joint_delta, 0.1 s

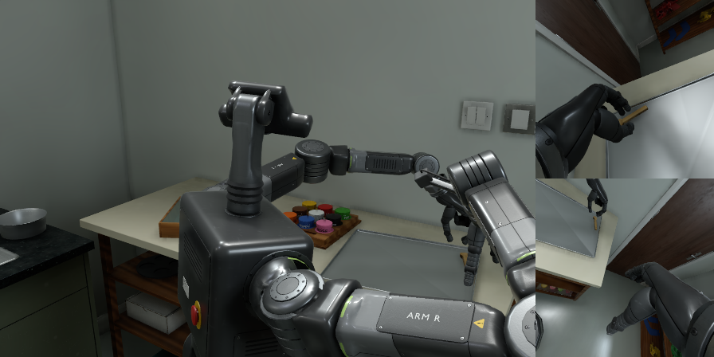R joints 120 60 -82 124 -90 81 -133, 417 -187 231, 0 0 -100, 94 34 0, 96, tips 15 -12 123, 21 106 124, 4 106 125, -13 107 122, -28 104 102. L joints 106 27 -107 54 114 -50 -14, 692 175 92, -1 0 -100, -81 58 1, 22, tips 15 -28 124, 23 -66 125, 6 -65 125, -10 -41 66, -21 -39 60. Torso joints 237. Base. Camera -221 -781 646, 34 89 -29, 93 -36 -1

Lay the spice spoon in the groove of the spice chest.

R500500500501501500501500 L474449516433502502481499t500500500i500500500m500501500r500500500l499500500 B500500500
